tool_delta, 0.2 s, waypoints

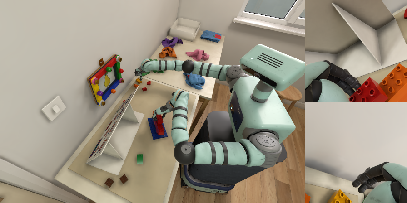R -64 809 942, 0 100 0, -57 0 82, 57, tips 13 5 104, 18 74 105, 4 75 105. L 87 745 506, 0 100 0, 97 0 25, 26, tips 13 -20 104, 18 -59 105, 3 -60 105. Base. Camera 868, 5 76 65, 100 -6 0

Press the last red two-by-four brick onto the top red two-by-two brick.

R500500500500500500499t500500500m500500500 L500498502500500499485t502479494i499515496m500507498 B500500500
